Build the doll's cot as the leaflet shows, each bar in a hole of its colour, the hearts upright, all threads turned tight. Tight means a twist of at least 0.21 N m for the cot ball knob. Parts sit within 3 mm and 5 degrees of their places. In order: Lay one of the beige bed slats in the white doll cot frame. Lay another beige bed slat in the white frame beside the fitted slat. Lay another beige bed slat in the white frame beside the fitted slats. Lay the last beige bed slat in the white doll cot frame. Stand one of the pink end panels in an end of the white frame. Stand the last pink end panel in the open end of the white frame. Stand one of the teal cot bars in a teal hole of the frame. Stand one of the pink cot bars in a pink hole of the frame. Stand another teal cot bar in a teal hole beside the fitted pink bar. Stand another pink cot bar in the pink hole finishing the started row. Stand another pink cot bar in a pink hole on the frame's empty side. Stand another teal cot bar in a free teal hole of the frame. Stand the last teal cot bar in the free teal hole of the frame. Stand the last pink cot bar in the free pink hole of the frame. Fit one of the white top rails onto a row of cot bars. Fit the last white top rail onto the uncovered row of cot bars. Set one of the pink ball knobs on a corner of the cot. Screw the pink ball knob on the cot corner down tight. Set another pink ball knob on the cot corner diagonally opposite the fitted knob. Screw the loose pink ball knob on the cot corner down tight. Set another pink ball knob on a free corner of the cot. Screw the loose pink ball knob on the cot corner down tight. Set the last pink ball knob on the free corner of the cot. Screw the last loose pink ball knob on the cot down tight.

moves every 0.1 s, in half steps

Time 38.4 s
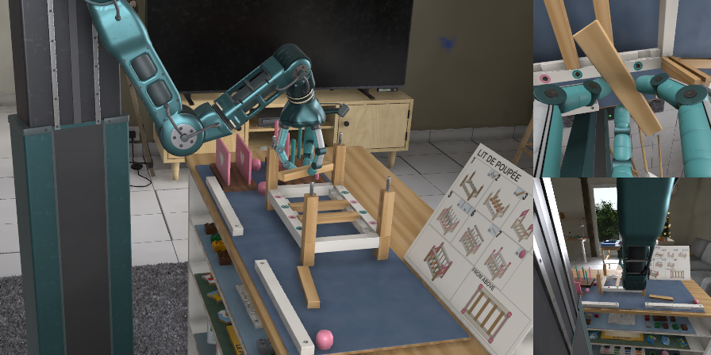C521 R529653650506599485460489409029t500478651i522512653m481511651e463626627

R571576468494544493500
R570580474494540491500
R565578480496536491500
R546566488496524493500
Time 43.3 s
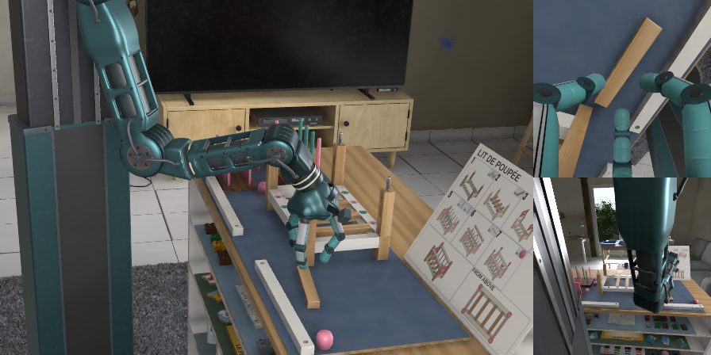C521 R528679597500600500401500488043t500470653i526515653m475515653e448631611

R493540495
R498522498
hold
hold
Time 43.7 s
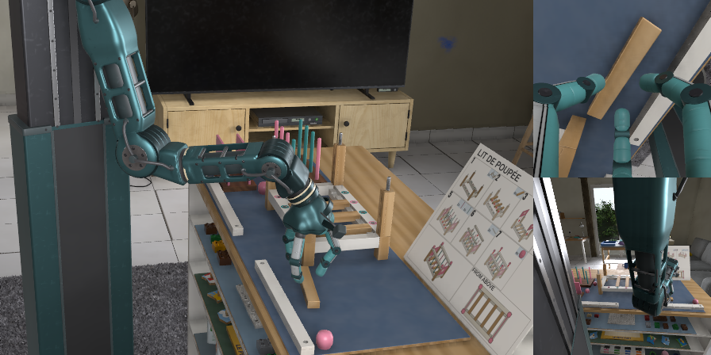C521 R527685596500600500401500489043t500470653i526515653m475515653e446632611

hold
hold
Rt500498500i502501500m498501500
Rt500495500i504502500m496502500
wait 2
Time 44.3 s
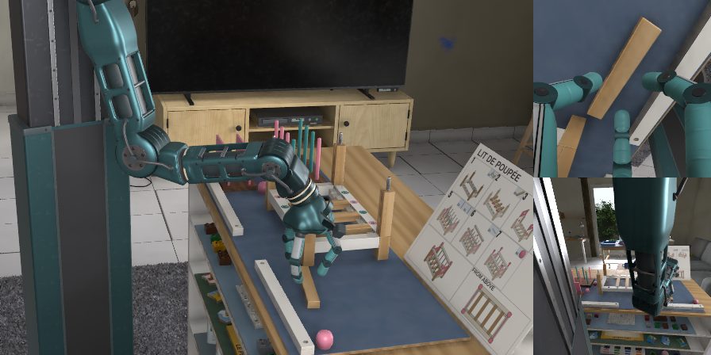C521 R527684596500600500401500489050t500466653i529517653m472516653e446632611

hold
hold
R500506500
R500520500
R500534500
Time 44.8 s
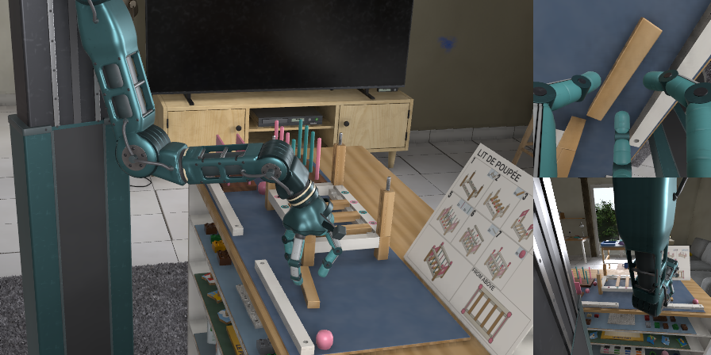C521 R527686596500600500401500489052t500465653i530517653m471517653e446632611

R500538500
R500534500
R502522500
hold
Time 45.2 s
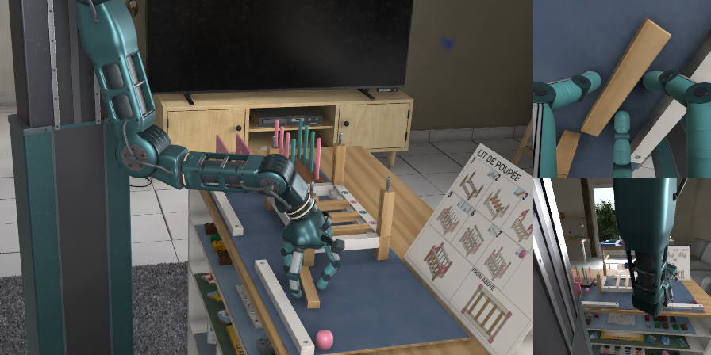C521 R527692596500600500401500489052t500465653i529517653m471517653e446632611

R500504500
hold
Rt500504500i497499500m503499500
Rt500509500i493496500m507496500
Rt500504500i497499500m502499500
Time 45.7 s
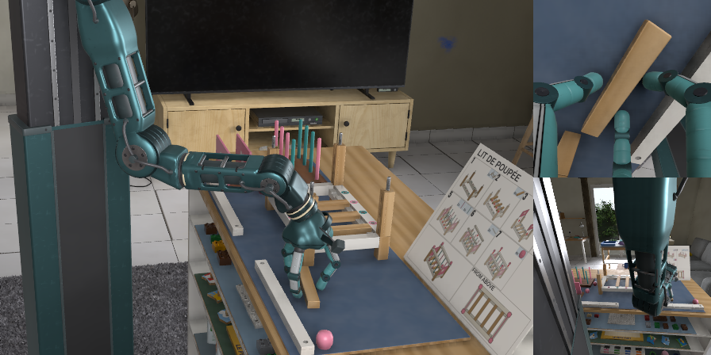C521 R527692596500600500401500489046t500470653i528516653m473516653e446632611

Rt500505498i492496498m506496498
Rt500508497i488493496m510494496
Rt500509497i487492496m512493496
Ri491495497
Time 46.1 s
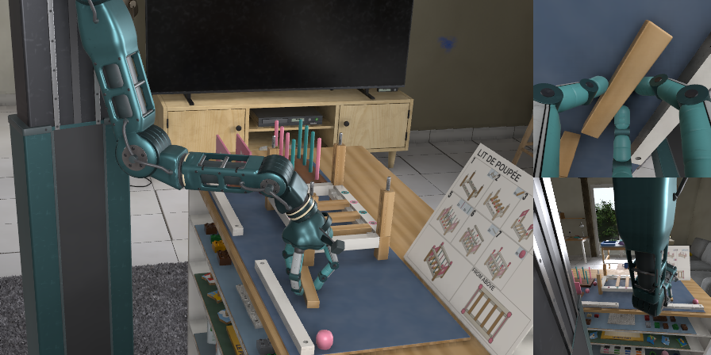C521 R527693596500600500401500489030t500475651i519511651m481511650e446632611

Rt500508498
R500498500t500509497i496497498m504497498
R500482500i495497498m505497498
R496462501t500508497
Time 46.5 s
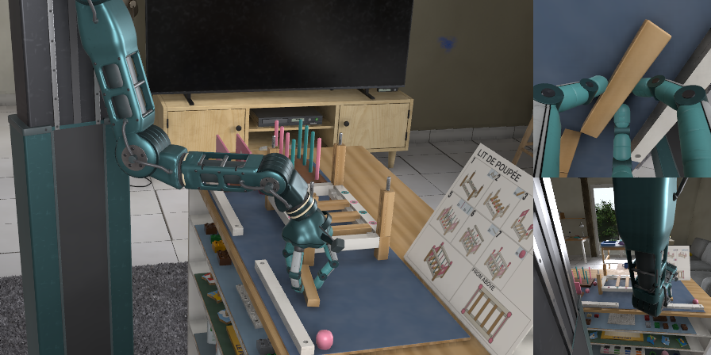C521 R527691596500600500401500489028t500474652i518510650m482510650e446632611

R480444502
R460432507
R445426510
R439424513
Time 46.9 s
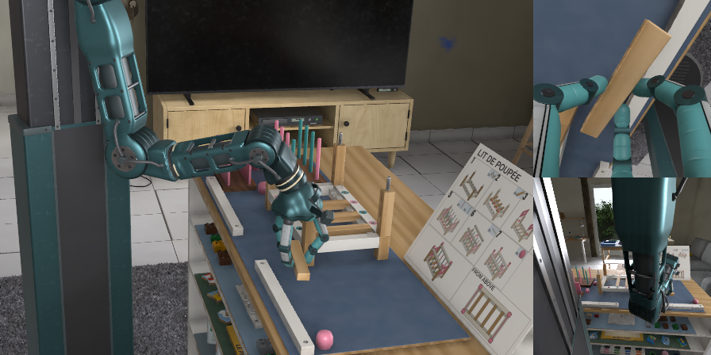C521 R522678597501600500401501489028t500474652i518510650m482510650e440633613

R439426513
R445430512
R455448508
R466466505
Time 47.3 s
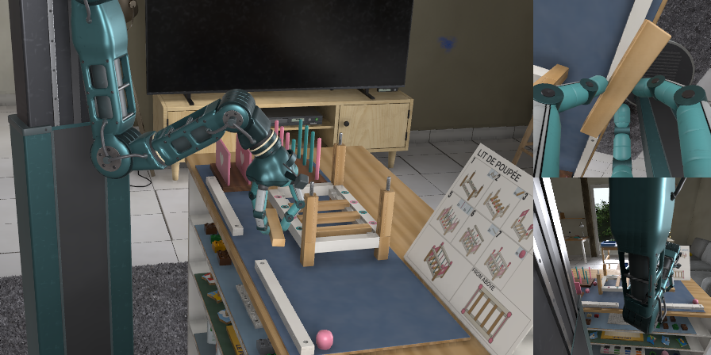C521 R508661600501600500401501489028t500474652i518510650m482510650e433634615

R482484504
R494494501
hold
R500502500
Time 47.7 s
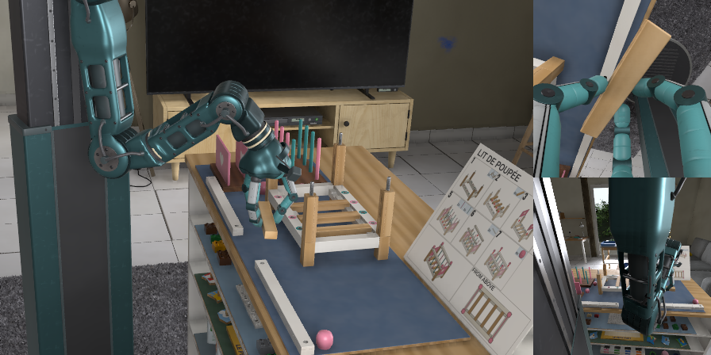C521 R505659601500600500401500489028t500474652i518510650m482510650e432634615

hold
hold
B499500501
B494500507
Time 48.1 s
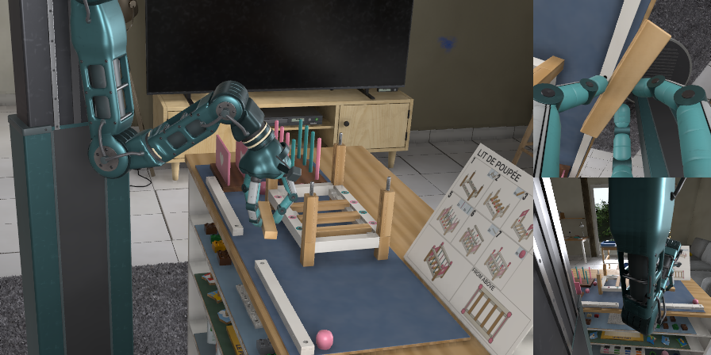C521 R505659601500600500401500489028t500474652i518510650m482510650e432634615

B484500519
B471499530
R498500509 B460499537
B451499546
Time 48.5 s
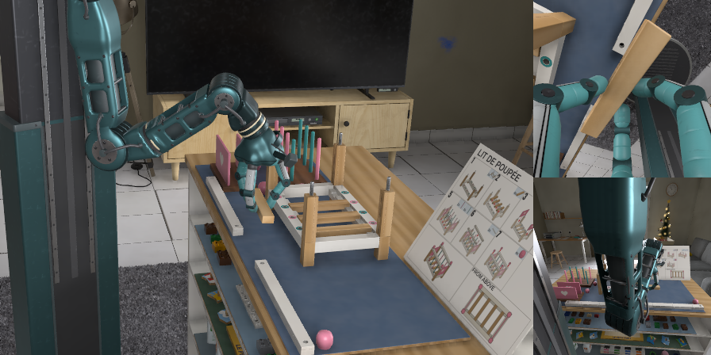C521 R501659623500600500403500477028t500474652i518510650m482510650e428634626

B444498557
B440497566
B437497570
R498502500 B437497570
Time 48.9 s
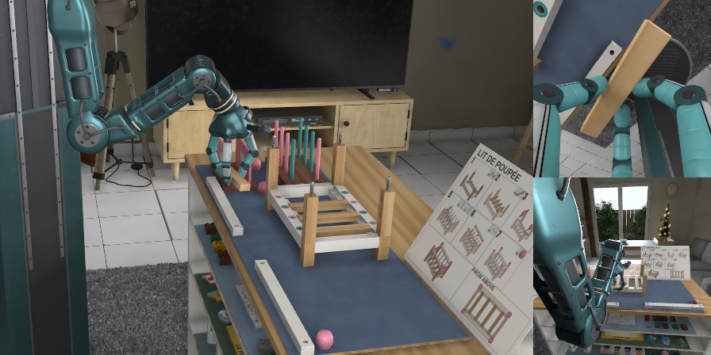C521 R484659662500600500409500458028t500474652i518510650m482510650e412634649

B439497569
B442497567
B449498559
R503502495 B457498550
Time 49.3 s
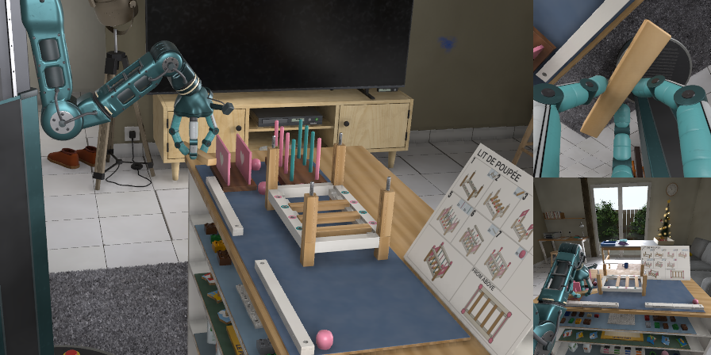C521 R464659692500600500418500442028t500474652i518510650m482510650e393634668

B467499539
B477500526
B490500512
R505504495 B503500510
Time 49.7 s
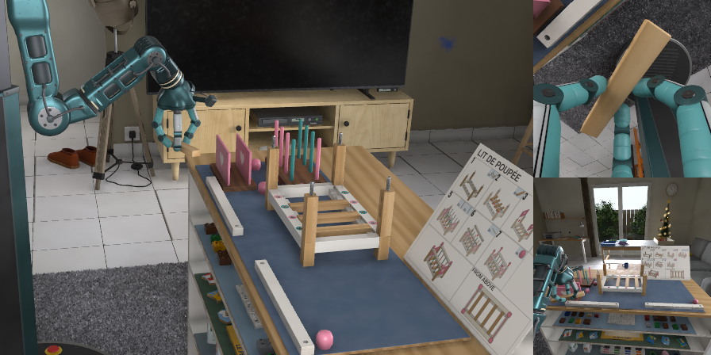C521 R452658704500600500423500436028t500474652i518510650m482510650e384634675

B518500521
B532501539
R506506501 B544503555
B553504564
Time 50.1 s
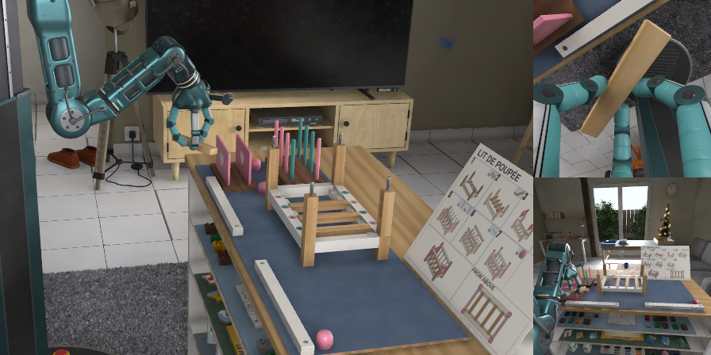C521 R461658708500600500430500429028t500474652i518510650m482510650e396634672

B558504566
B558504565
B554504561
B546503552
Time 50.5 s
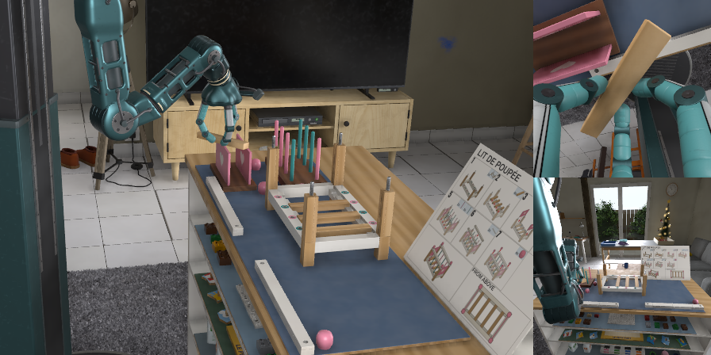C521 R480659720500600500446500416028t500474652i518510650m482510650e421634672

R496500501 B535502538
B520502521
hold
R493498497
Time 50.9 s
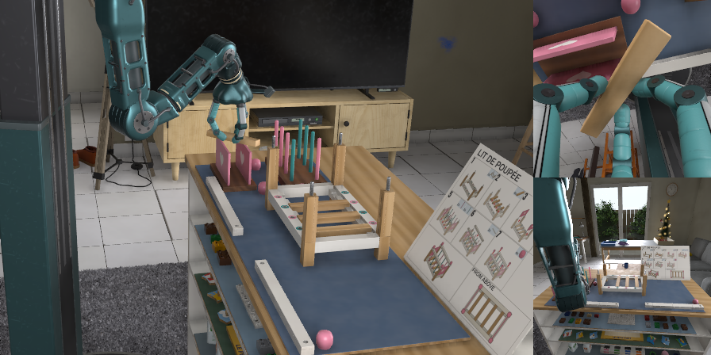C521 R485659725499600500451500413028t500474652i518510650m482510650e431634673

hold
hold
hold
R527488494 B500500500
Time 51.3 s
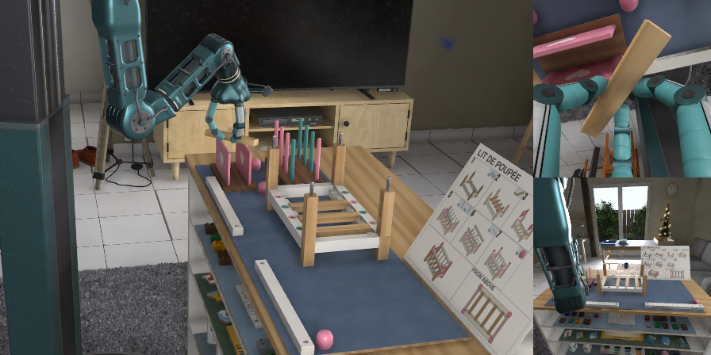C521 R485658724500600500451500413028t500474652i518510650m482510650e430634673

R550470485
R569456477500498500500
R583452470500492500500
R594458463502486502500
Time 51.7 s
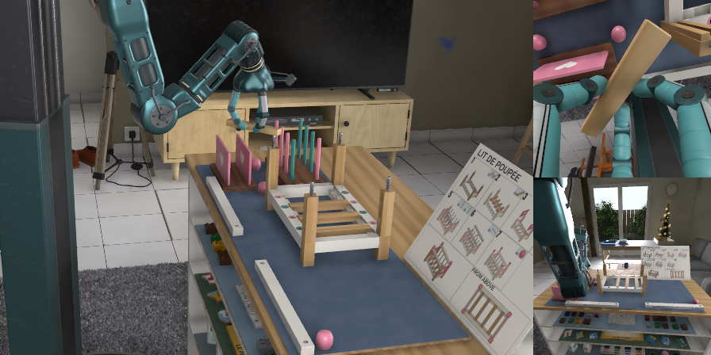C521 R501649718500600501455501411028t500474652i518510650m483510650e443632678

R597466458504480501500
R596474452504474501500
R595482447506468499500
R594488443508464498500
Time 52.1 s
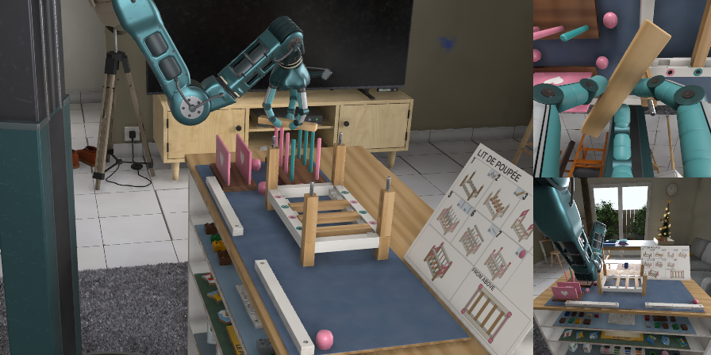C521 R522643708499600505474504403028t500474652i518510650m483510650e462625677

R592498441509460496500
R583520441510458490500
R571544441512458487500
R543574452507462494500
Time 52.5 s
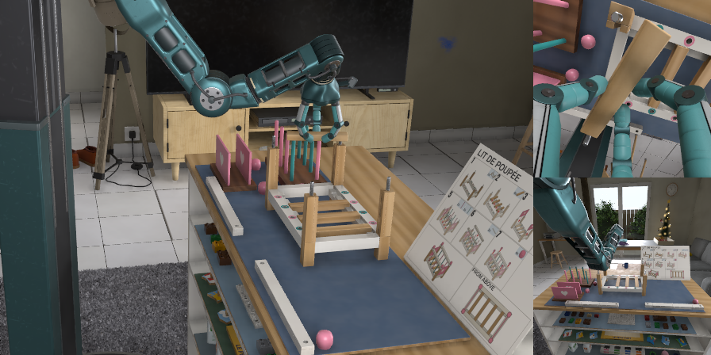C521 R537647697501599512502512401028t500474652i518510650m483510650e476618670

R513596464503468503500
R493606475503474505500
R484602481503480503500
R485584487502486500500
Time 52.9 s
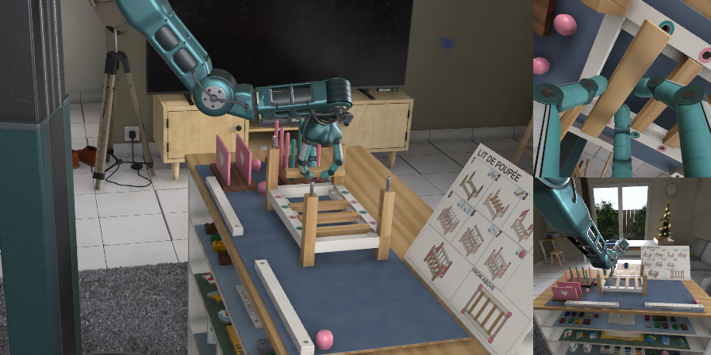C521 R537668690496599515521515404028t500474652i518510650m483510650e478616667

R492558492
R497532497
R500514500500500500500
hold
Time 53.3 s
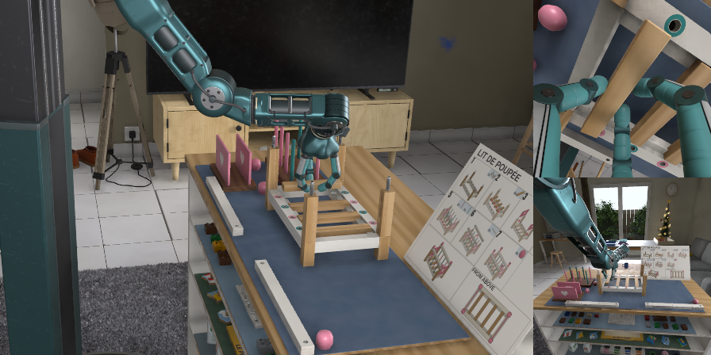C521 R536676689496599515525516404028t500474652i518510650m483510650e477617666

hold
hold
R496508499
R494514499
R496514499
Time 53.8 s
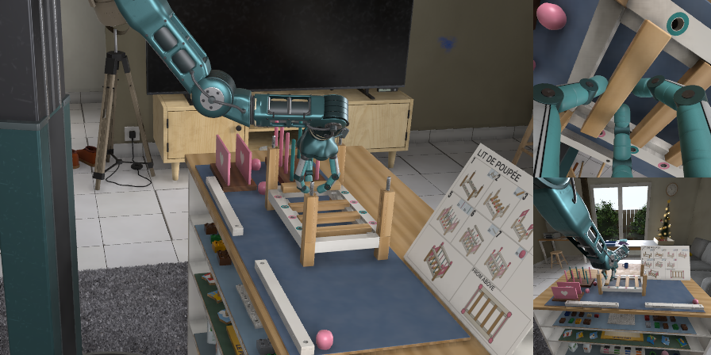C521 R536677689496599515525516404028t500474652i518510650m483510650e477617666

R498512498
R500512500
R502514500
R502516500
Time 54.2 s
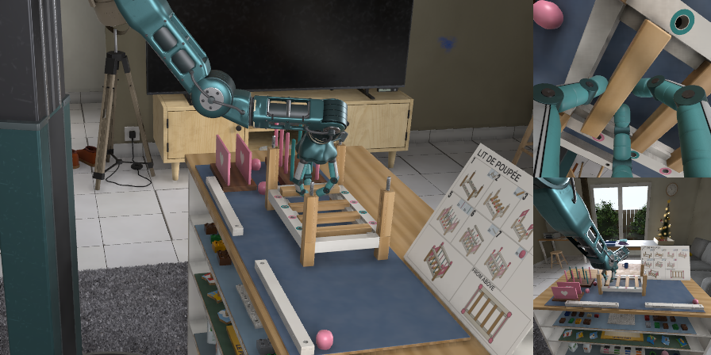C521 R535680689496599515524516404028t500474652i518510650m483510650e477617666

R500516500
R500512500
R502510500
hold
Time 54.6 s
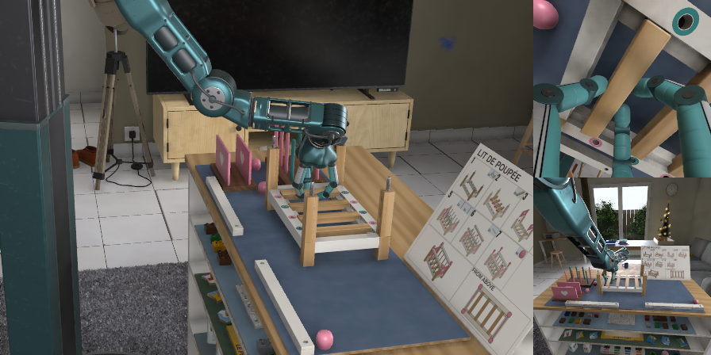C521 R535682689496599515525516404028t500474652i518510650m483510650e477617666

hold
hold
Rt500504499i498499499m503498499
Rt500499500i499500500m500500501
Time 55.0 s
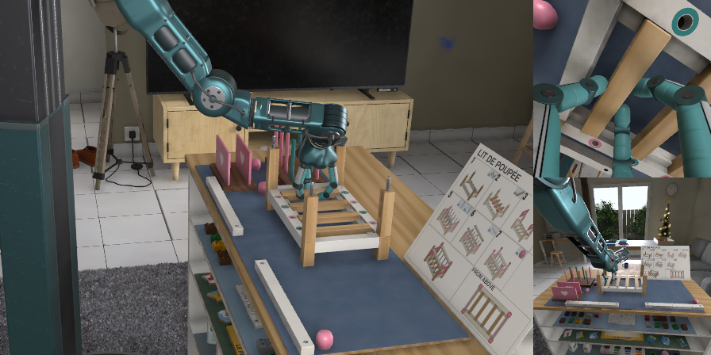C521 R535682689496599515524516404028t500474652i517510650m483510650e477617666

Ri501501500m499501500
Rt500499500i502501500m498501500
Rt500499500i502501500m498501500
Ri502501500m498501500
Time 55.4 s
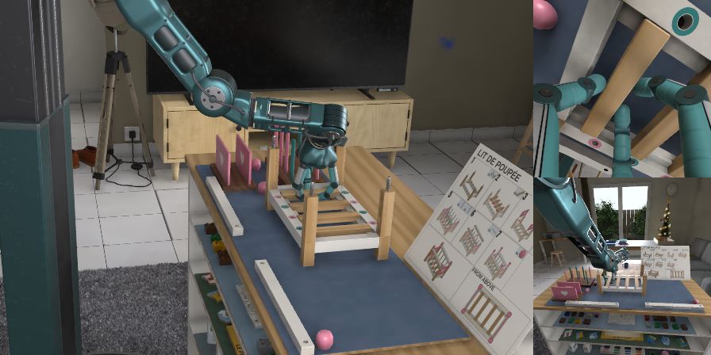C521 R535682689496599515524516404032t500471653i519511650m481511650e477617666

Rt500499499
hold
R500490502t500501500i502501501m498501501
R499470504i504502501m497502501
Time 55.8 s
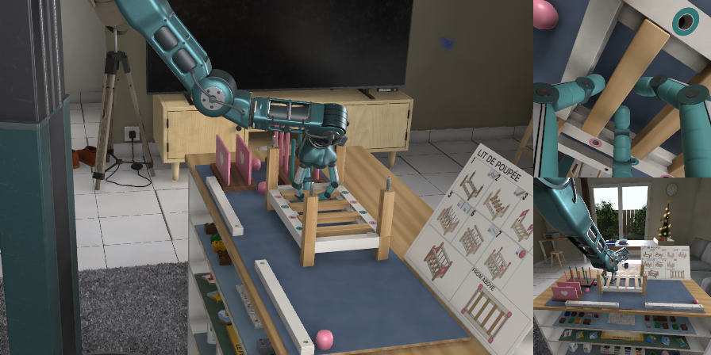C521 R535682689496599515524516404034t500470652i520512650m480512650e477617666

R496450519498504500500i504502501m496502501
R491434543496512501500i503502501
R487428560494516501500t500499500m498501501
R484426569494518501500m498501501
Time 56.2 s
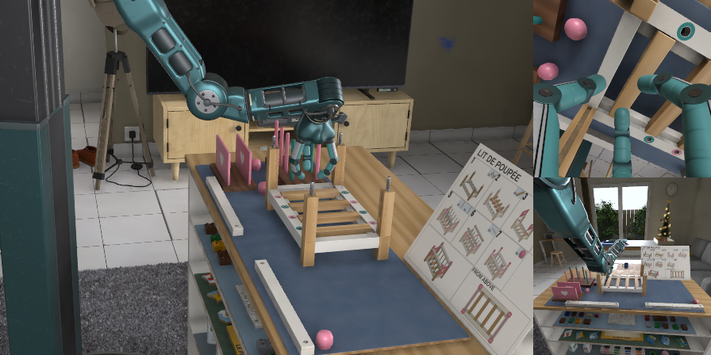C521 R534668697497599513517513402039t500471652i524514652m476514652e473620670

R477430571494522501500i501501501
R462440572494524501500
R445462569492524502500
R429484567492524502500
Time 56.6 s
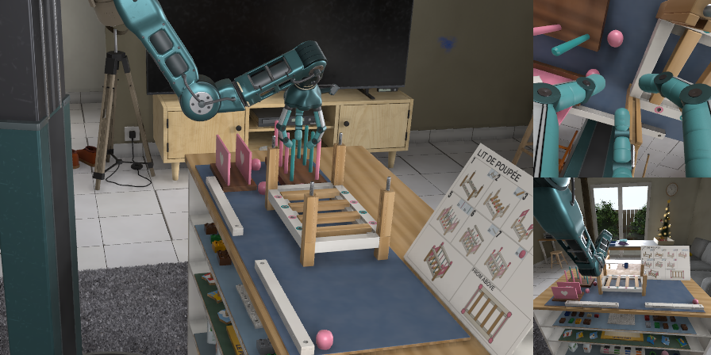C521 R527655711498600508503509400042t500471652i525515653m475514652e467623678

R417504561494522499500
R411518554494522499500
R411526550496520499500
R413528550496516501500
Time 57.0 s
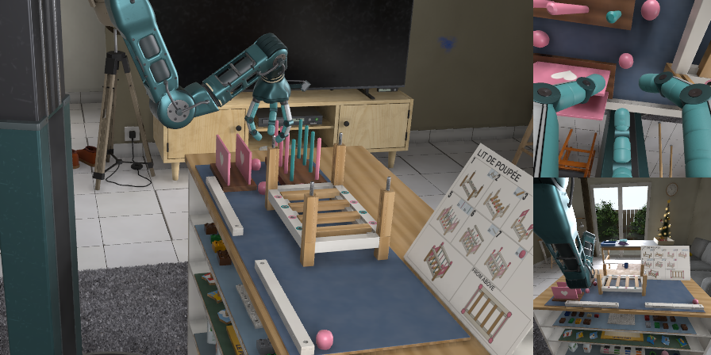C521 R507657725499600503484503401042t500471652i525515653m475514652e450630680

R415526553496514501500
R416524557498510498500
R419526559500508500500
R424528555500508500500
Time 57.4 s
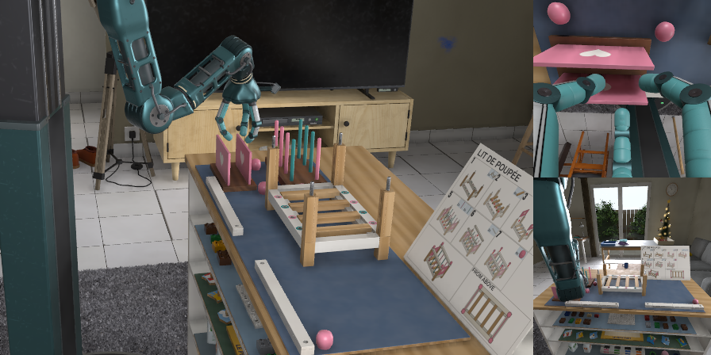C521 R488662737500600501476501403042t500471652i525515653m475514652e438633680

R442534543
R468548523500502500500
R490552508
R498546500
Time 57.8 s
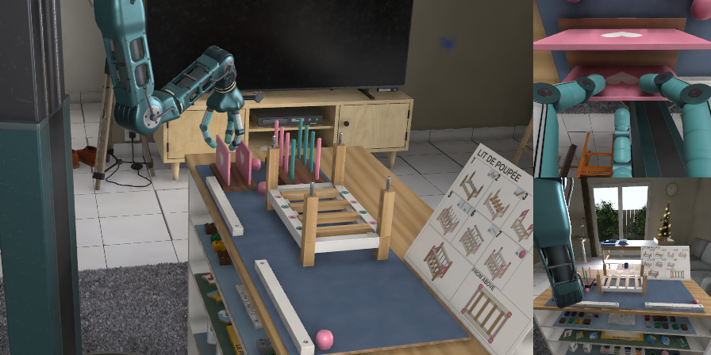C521 R480670743500600500473500404042t500471652i525515653m475514652e434633678

R500532500
R502518500
hold
hold
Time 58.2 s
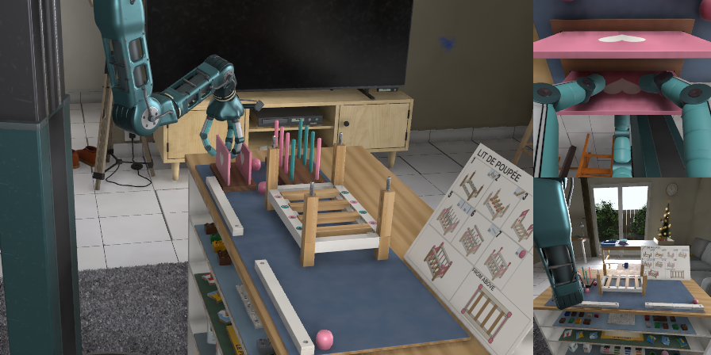C521 R480675743500600500473500404042t500471652i525515653m475514652e433634678

R500502500
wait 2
Rt500505500i495497500m504498500
hold
Rt500505500i495497500m504498500
Rt500505500i495497500m504498500
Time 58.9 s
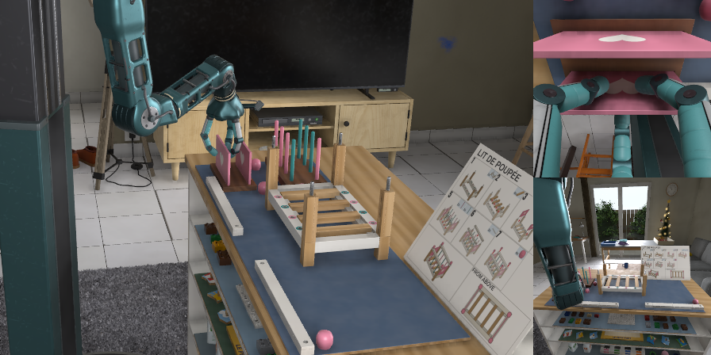C521 R480675743500600500473500404032t500476652i521512653m478513652e433634677

Rt500505500i495497500m504498500
Rt500505500i495497500m504498500
Rt500505500i495497500m504498500
Rt500505500i495497500m504498500
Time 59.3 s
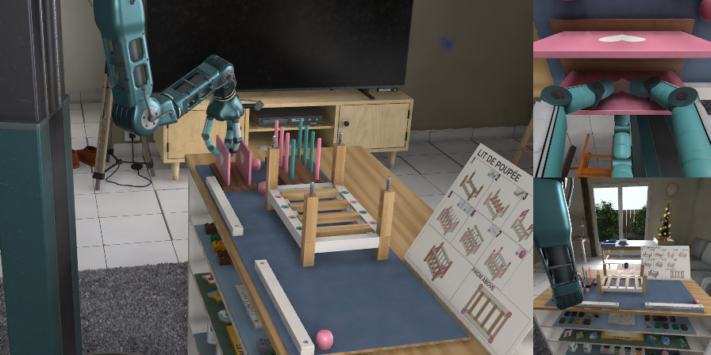C521 R480675743500600500473500404021t500482652i515509653m483510652e433634677

Rt500505500i495497499m504498500
Rt500505500i495497499m504498500
Rt500505500m504498500
Rt500503500i498499500m504497500
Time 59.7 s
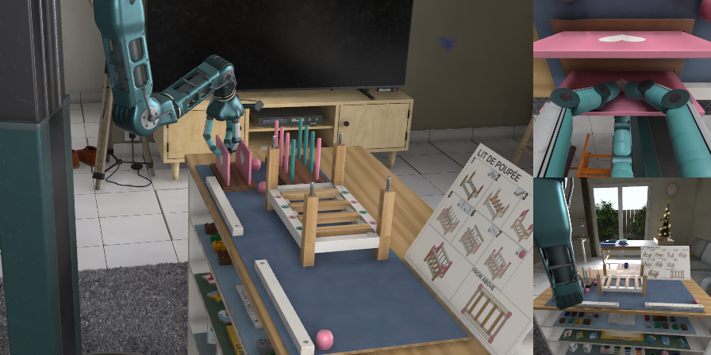C521 R480675743500600500473500404010t500487652i510506652m486508653e433634677

Rt500500499m502499499
Rt500503498i495497497m506497497
Rt500507496i490494494m510494494
Rt500509496i488493493m512493493
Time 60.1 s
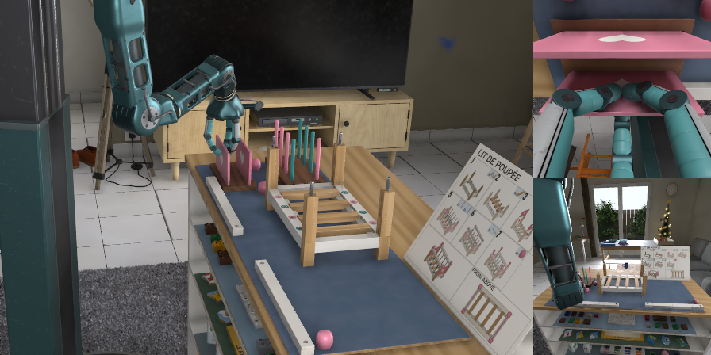C521 R480675743500600500473500404004t500491651i507504651m488507652e433634677

R500496500
R500482500m513493493
R500474500
R500476500
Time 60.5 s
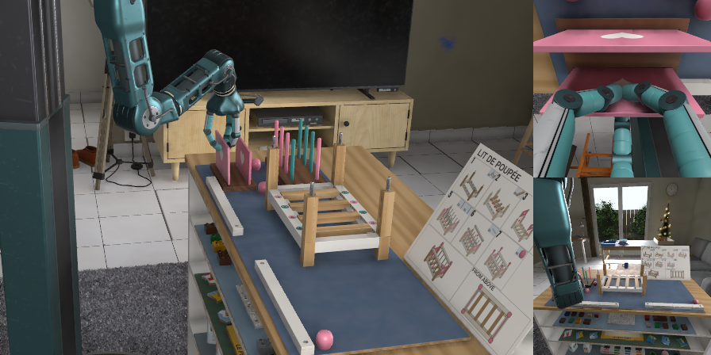C521 R480671743500600500473500404003t500492651i507504651m488507652e433633678

R500482500
R500490500
hold
hold
hold
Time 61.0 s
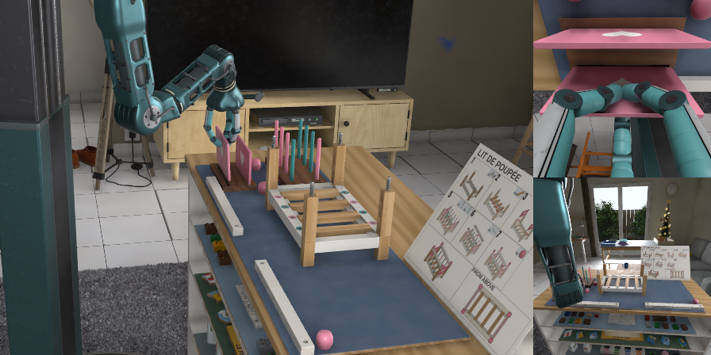C521 R480669743500600500473500404003t500492651i506504651m488507652e434633679

R502474500500490500500
R504442501500480500500
R506418501500472498500
R512404499499466496500
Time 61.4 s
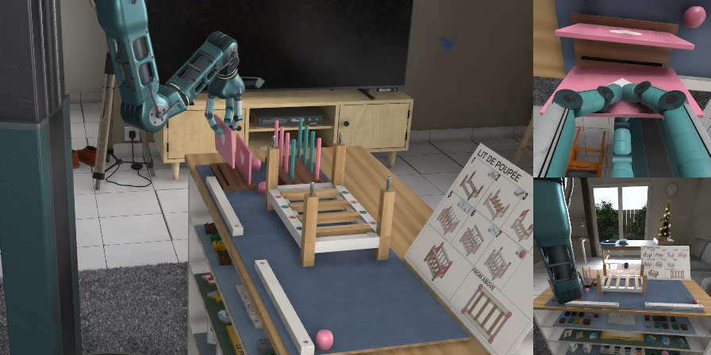C521 R481658743501600501486501401003t500492651i506504651m488507652e438632682

R528406498497458486500
R546418496497454476500
R558440495495456466500
R567460496493458460500
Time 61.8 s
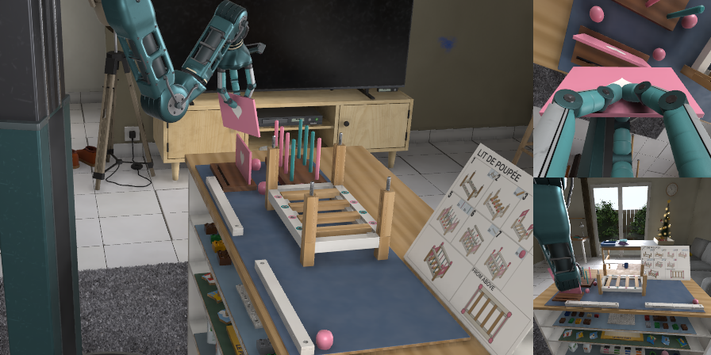C521 R488641742514599501514499401003t500492651i506504651m488507652e448628690

R571474495491462457500
R572482492490464455500
R571484495488464455500
R567482496486462456500
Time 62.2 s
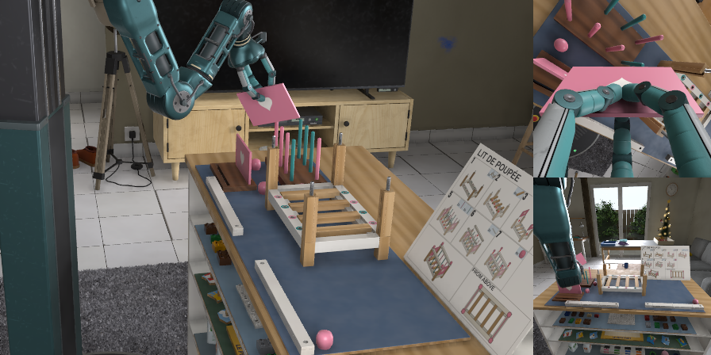C521 R507634741548588503542481411003t500492651i506504651m488507652e451627692

R561478499488460455500
R553476501488460455500
R548474502487462458500
R544472505483464461500
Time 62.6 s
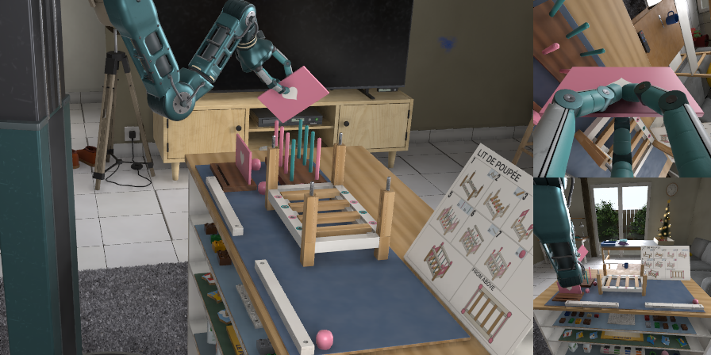C521 R519628741571569514555457429003t500492651i506504651m488507652e451627690

R544472505479466462500
R542472505479466462500
R538474506478466464500
R532478505476468466500
